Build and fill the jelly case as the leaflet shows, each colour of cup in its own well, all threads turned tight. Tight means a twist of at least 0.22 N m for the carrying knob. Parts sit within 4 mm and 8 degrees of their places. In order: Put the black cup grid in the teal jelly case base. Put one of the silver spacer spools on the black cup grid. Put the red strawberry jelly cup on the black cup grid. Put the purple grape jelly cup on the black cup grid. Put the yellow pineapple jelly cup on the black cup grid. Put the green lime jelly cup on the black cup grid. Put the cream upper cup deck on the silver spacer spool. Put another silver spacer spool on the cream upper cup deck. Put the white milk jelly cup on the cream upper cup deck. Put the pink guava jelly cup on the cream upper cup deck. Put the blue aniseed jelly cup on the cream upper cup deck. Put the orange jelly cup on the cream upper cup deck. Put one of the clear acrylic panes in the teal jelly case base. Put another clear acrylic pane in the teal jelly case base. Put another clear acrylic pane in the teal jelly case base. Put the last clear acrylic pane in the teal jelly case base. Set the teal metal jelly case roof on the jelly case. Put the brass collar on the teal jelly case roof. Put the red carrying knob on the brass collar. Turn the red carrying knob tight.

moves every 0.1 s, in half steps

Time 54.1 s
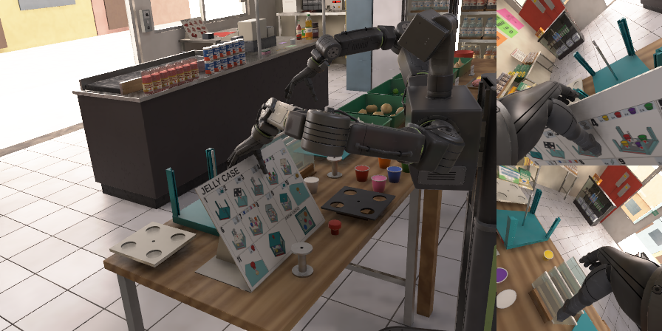C521 R541611672500600500403500525080t513490603i518589604m503590605r489590602l476588586e636568687 L491637576500600500597500475081t513510603i518411604m503410605r489410602l476412586e537586497

R502498498 L502498498
R502494498 L502496498
R502486498e496486500 L502486498e500488502
R502474498e498472500 L502474498e500476502
R502460498e498458500 L502458498e498460502
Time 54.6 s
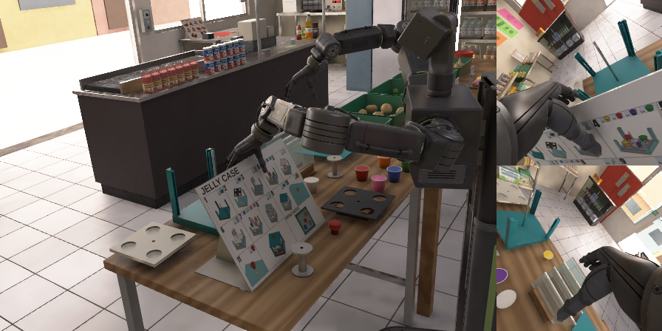C521 R541609672500600500403500525080t513490603i518589604m503590605r489590602l476588586e636566687 L491635576500600500597500475081t513510603i518411604m503410605r489410602l476412586e537584497

R502446498e498450500 L502446498e500452502
R502434498e498444498 L502434498e500446502
R502436498e496444498 L502438498e500446502
R502442498e498444498 L502442498e500446502
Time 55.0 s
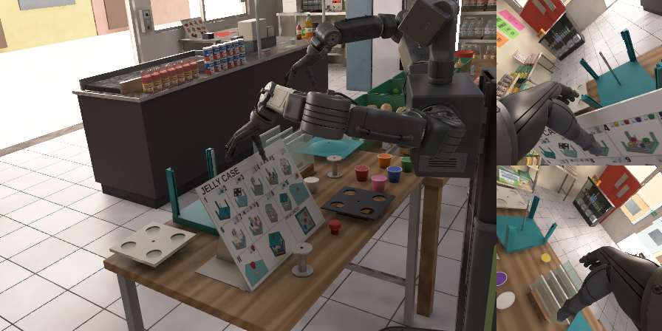C521 R541599672500600500403500525080t513490603i518589604m503590605r489590602l476588586e636557687 L491625576500600500597500475081t513510603i518411604m503410605r489410602l476412586e537575497

R502446498e498446500 L502448498e500448502
R502448498e498446500 L502448498e500448502
R502446498e496446500 L502446498e498450502
R502446498e496446500 L502446498e498448502
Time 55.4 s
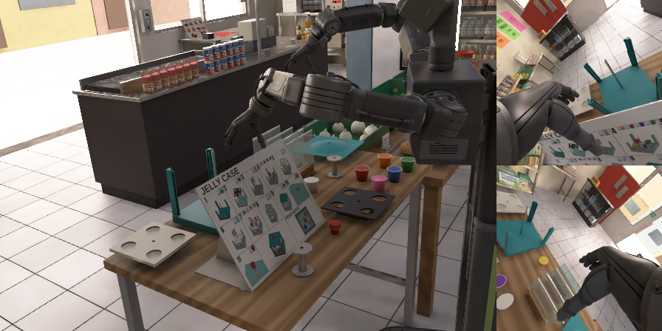C521 R541590672500600500403500525080t513490603i518589604m503590605r489590602l476588586e636548687 L491616576500600500597500475081t513510603i518411604m503410605r489410602l476412586e537565497

R502446496e496446500 L502446498e498448502
R502446496e498446500 L502448498e500448502
R502448498e498446500 L502448498e500450502
R502448498e498446500 L502448498e500450502
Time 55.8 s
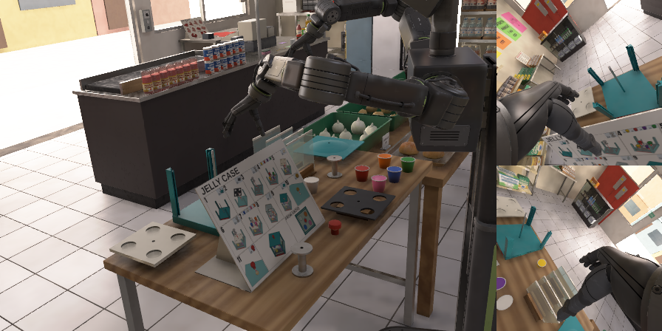C521 R541581672500600500403500525080t513490603i518589604m503590605r489590602l476588586e636538687 L491607576500600500597500475081t513510603i518411604m503410605r489410602l476412586e537556497

R502446498e498446500 L502446498e500448502
R502444498e498446500 L502444498e500448502
R502446498e498446500 L502446498e500450502
R502454498e496450500 L502454498e498452502
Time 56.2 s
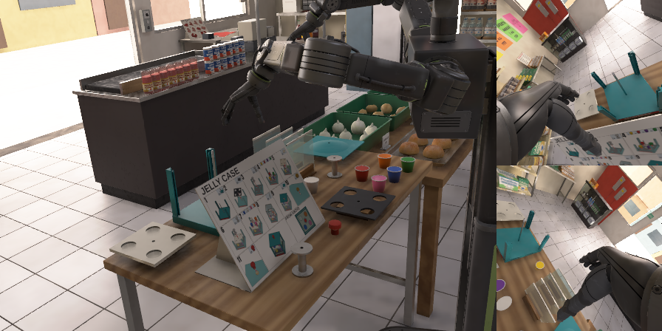C521 R540572672500600500403500525080t513490603i518589604m503590605r489590602l476588586e636529687 L491597576500600500597500475081t513510603i518411604m503410605r489410602l476412586e537547497

R502466498e496456502 L502468496e498460502
L502482498
hold
hold
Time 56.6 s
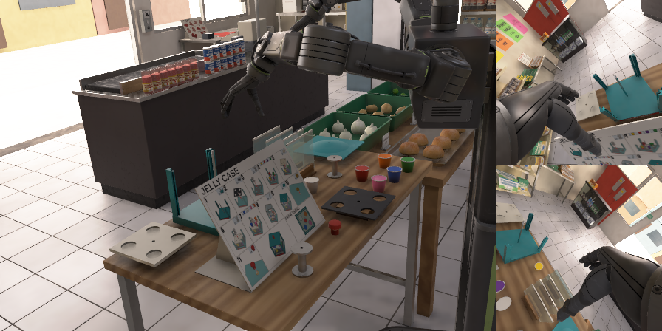C521 R540568672500600500403500525080t513490603i518589604m503590605r489590602l476588586e636524687 L491593576500600500597500475081t513510603i518411604m503410605r489410602l476412586e537542498

hold
R504496496
hold
hold
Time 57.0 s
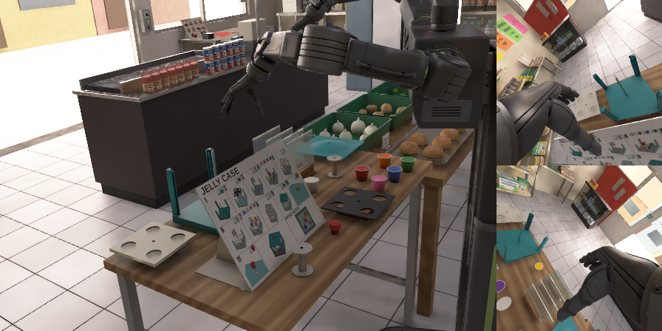C521 R541568672500600500403500525080t513490603i518589604m503590605r489590602l476588586e637524687 L491593576500600500597500475081t513510603i518411604m503410605r489410602l476412586e537542498

B500501498
B500503493
B500506485
B499510476
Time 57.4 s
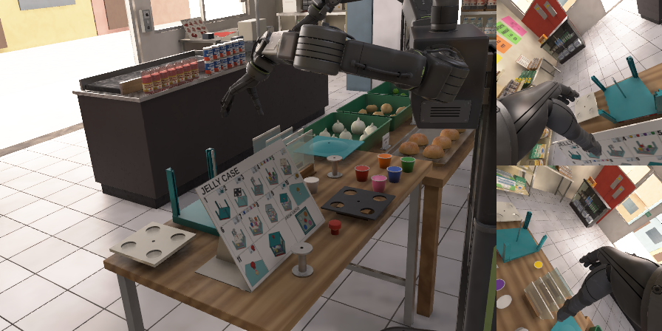C521 R543568674500600500404500528080t513490603i518589604m503590605r489590602l476588586e639524686 L491593579500600500596500472081t513510603i518411604m503410605r489410602l476412586e535542499

B499514467
B500518459
B500521451
B500524444
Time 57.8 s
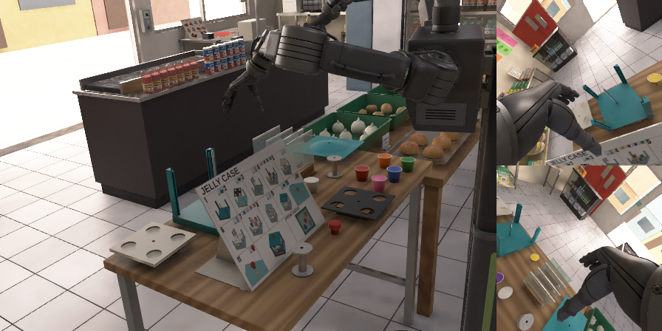C521 R556568677500600500408500540080t513490603i518589604m503590605r489590602l476588586e651524677 L492593590500600500592500460081t513510603i518411604m503410605r489410602l476412586e526542504

B500526438
B500528433
B500530429
B500532425
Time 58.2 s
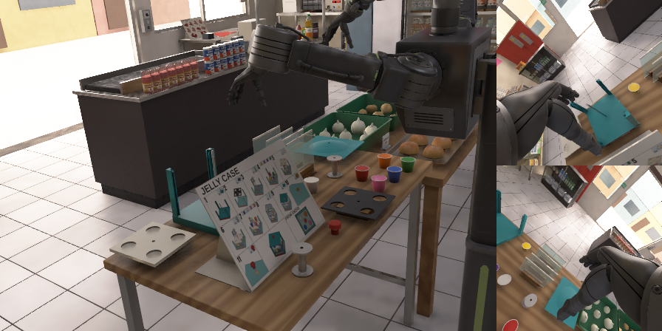C521 R577568679500600500419500558080t513490603i518589604m503590605r489590602l476588586e670524661 L496593608500600500581500442081t513510603i518411604m503410605r489410602l476412586e512542516

B500534421
B500535419
B501535418
B501534418
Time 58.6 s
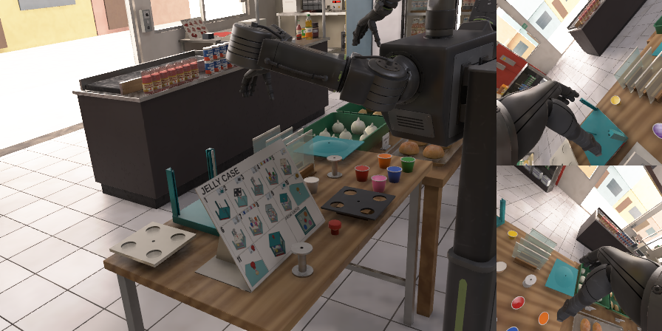C521 R602567675500600500435500576080t513490603i518589604m503590605r489590602l476588586e687524636 L505593626500600500565500424081t513510603i518411604m503410605r489410602l476412586e499542533

B501534419
B500534421
B500533423
B500531426
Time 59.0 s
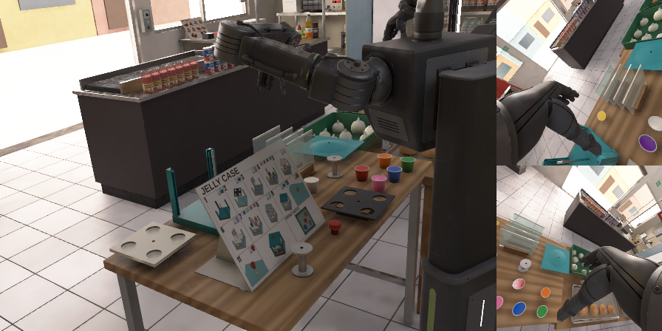C521 R624568667500600500455500589080t513490603i518589604m503590605r489590602l476588586e697524608 L519593642500600500545500411081t513510603i518411604m503410605r489410602l476412586e490542553

B500529431
B500527437
B500524443
B500521449
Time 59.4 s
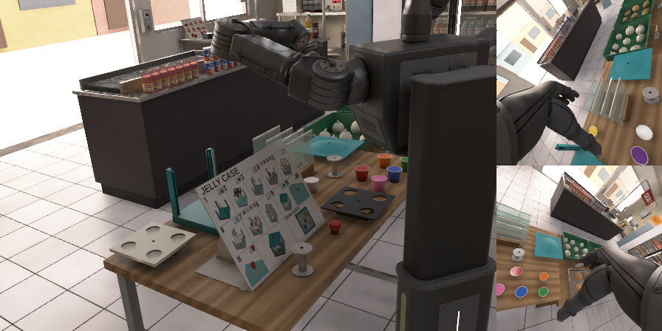C521 R639567657500600500473500596080t513490603i518589604m503590605r489590602l476588586e700524584 L531593652500600500527500404081t513510603i518411604m503410605r489410602l476412586e487542571

B500518457
B500515465
B499512473
B499508481
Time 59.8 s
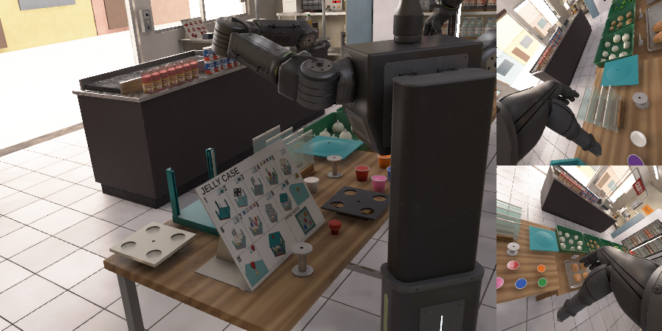C521 R647568650500600500482500598080t513490603i518589604m503590605r489590602l476588586e700524570 L539593656500600500518500402081t513510603i518411604m503410605r489410602l476412586e486542581

B500504490
hold
R502500500
hold
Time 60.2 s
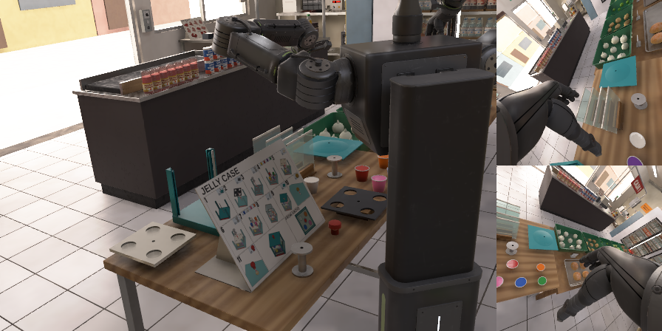C521 R648568650500600500483500599080t513490603i518589604m503590605r489590602l476588586e700524568 L540593656500600500516500401081t513510603i518411604m503410605r489410602l476412586e486542582

hold
hold
hold
R504508496
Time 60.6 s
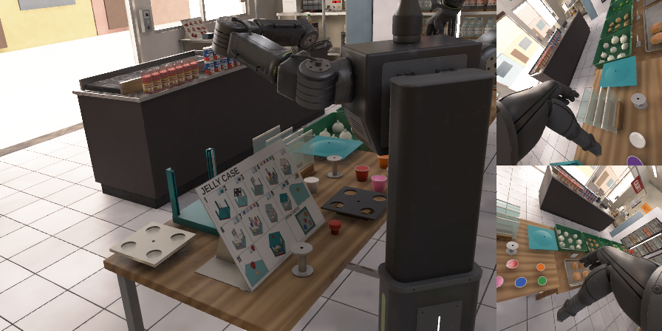C521 R648567649500600500483500599080t513490603i518589604m503590605r489590602l476588586e700524568 L540593656500600500517500401081t513510603i518411604m503410605r489410602l476412586e486542582

R516534497498500498500e516528509
R530572495496500498500e534562511
R542610490496498498500e548598510
R547642480496498498500e554630504
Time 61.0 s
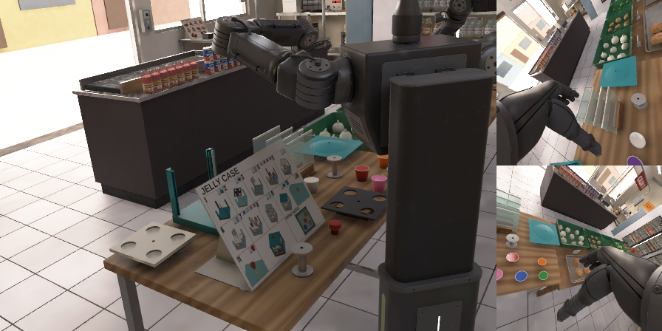C521 R653581649501600498483502598080t513490603i518589604m503590605r489590602l476588586e705533569 L540593656500600500516500401081t513510603i518411604m503410605r489410602l476412586e486542582

R541658470e550654496
R530662459e543666482
R516650453502502500500
R502628452504504500500e518646461
